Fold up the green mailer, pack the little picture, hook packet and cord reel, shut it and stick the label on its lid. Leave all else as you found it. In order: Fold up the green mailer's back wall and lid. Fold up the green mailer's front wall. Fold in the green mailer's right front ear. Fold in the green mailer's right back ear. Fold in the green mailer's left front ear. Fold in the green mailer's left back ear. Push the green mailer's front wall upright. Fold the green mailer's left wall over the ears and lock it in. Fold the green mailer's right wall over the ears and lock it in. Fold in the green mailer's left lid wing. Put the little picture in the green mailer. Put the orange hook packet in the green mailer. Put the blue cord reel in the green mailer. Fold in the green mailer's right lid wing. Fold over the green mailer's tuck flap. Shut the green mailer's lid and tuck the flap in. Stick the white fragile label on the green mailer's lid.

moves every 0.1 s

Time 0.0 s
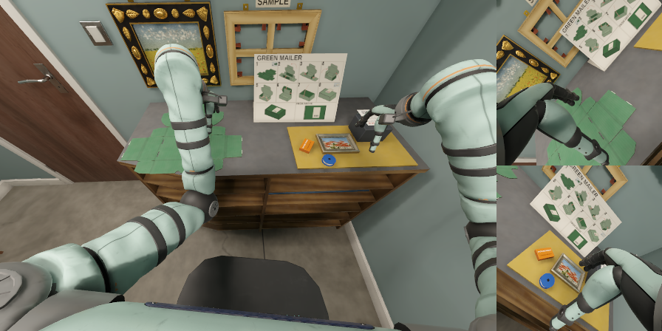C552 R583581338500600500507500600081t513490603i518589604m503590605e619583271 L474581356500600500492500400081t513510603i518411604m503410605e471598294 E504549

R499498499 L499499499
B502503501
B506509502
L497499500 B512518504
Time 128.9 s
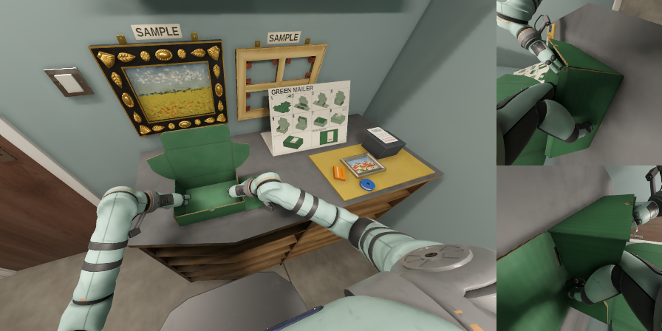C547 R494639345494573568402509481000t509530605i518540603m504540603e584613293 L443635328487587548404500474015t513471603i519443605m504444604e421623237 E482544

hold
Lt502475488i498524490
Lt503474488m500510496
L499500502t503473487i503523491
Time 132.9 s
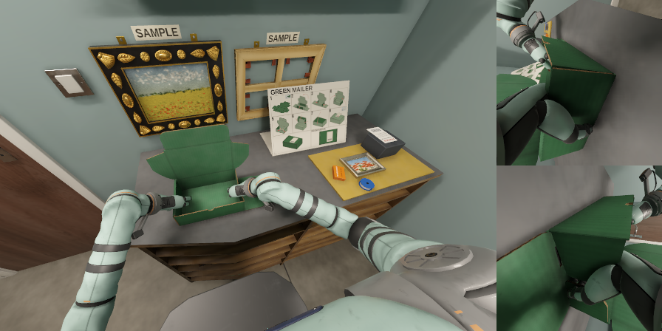C547 R494639346494574567402509481000t509530604i519540604m504541604e583613294 L442639329485586548404498473014t511473604i517447604m504445605e421624237 E482544

hold
Lt501496500i500501500m500501500
hold
Li500502499
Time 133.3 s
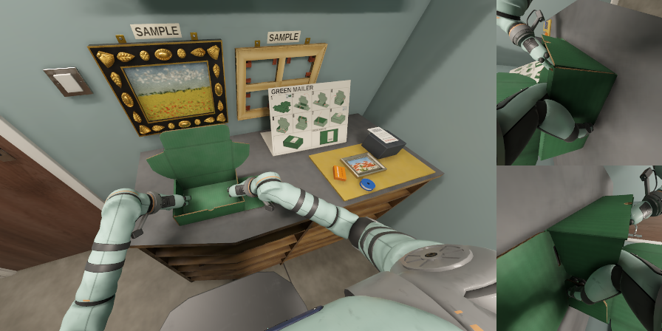C547 R494638345494573568402509481000t510531604i519541604m504541604e584613293 L443638329484586548404498472013t513473604i518447605m504446605e421623236 E482544

Li500503499m500501500
L498507500503502499500t500495499
L496515501505503498500
L495518500505502499500
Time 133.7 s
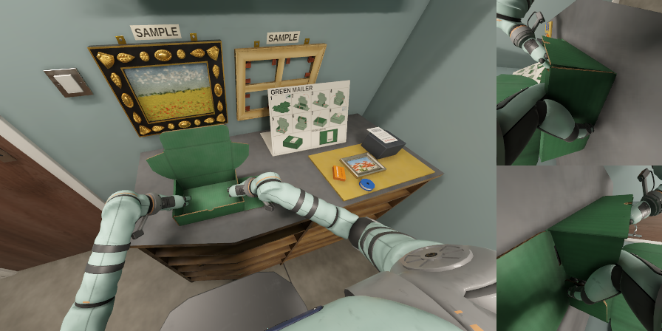C547 R494639346493573568402509481000t511531604i519541604m504542604e583613293 L442639329486585551404500473014t513474605i518449604m504446605e420624236 E482544

L494518500
Rt503519493 L494517501504502499500
L494517501i500501500
R497502502
Lt501493498i500502500m500501500
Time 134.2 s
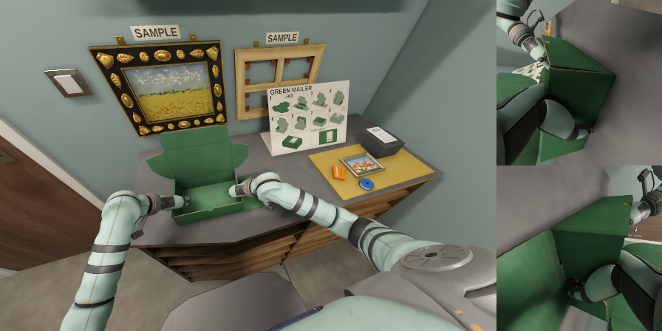C547 R493639346494573568402509481000t510531605i519541604m504542604e582613293 L442639329485585550404499473014t512474605i518448604m504446605e420624236 E482544

L494511501505503499500t502483494i500508497m500504498
L493504502505504499500t504471487i499516493m500508496
L494500502t505465481i499521490m500510495
L496499501
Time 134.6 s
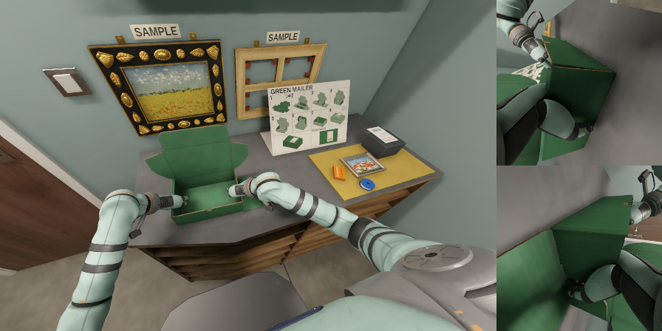C547 R494638345494574567402509481000t510531604i519541604m504542604e583613293 L441638329485585551403499474007t514471604i517452603m504451603e419623236 E482544

L498499500t504466481i500518492m500507498
Li500513494m500504499
hold
hold
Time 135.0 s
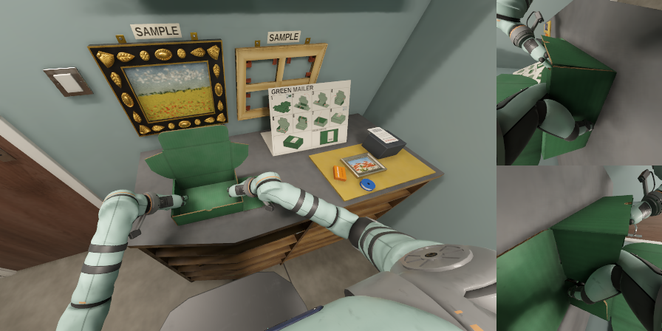C547 R494638345494574567402509481000t510531604i519541604m504542604e584613292 L441638329485584552403499474004t515471604i517455603m503454602e419623235 E482544

Lt502466481
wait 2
R500507499 L498504500m501504498e504502497
R501511498501499500500 L496507500e504502496
R501512499t505520492i498493496 L496510500e502502495
